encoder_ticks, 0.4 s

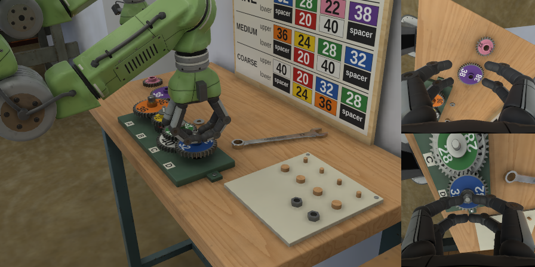R joints 1 -9 19 105 117 152 125, 414 -204 63, 0 0 -100, 99 -16 0, 12, tips 18 -14 131, 18 14 132, -18 7 127, -18 -7 127. L joints 6 -11 51 73 120 147 -44, 479 240 106, 0 0 -100, 93 36 0, 55, tips 18 35 135, 18 -36 135, -18 -35 135, -18 35 135. Torso joints 809. Base. Camera 92 -864 466, 39 79 -47, 88 -47 -7
2063,1949,2261,3238,3376,3779,3465,12,18,-14,131,18,14,132,-18,7,127,-18,-7,127,2116,1923,2626,2875,3418,3722,1546,55,18,35,135,18,-36,135,-18,-35,135,-18,35,135,809,0,0,2048

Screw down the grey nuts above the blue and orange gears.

2078,1923,2339,3206,3324,3837,3306,25,17,-21,131,18,22,132,-18,19,129,-18,-19,129,2116,1922,2627,2875,3418,3723,1545,55,18,35,135,18,-36,136,-18,-35,135,-18,35,135,809,0,0,2048
